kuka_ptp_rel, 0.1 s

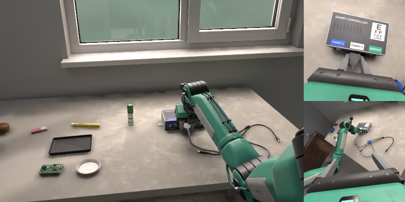R joints 47 33 -33 121 -107 75 25, 556 -57 292, 33 76 -56, 70 -59 -40, 110. L joints 45 -9 21 66 -17 -81 169, 810 293 29, 44 4 -90, 8 -100 -1, 33. Torso joints 615. Camera -142 473 590, 91 -4 -42, -5 -100 -1

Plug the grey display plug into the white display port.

L: PTP_REL {A1 0.16, A2 0.05, A3 -0.03, A4 -0.32, A5 -0.17, A6 0.12, A7 0.21}
L: GRIP(49.9)
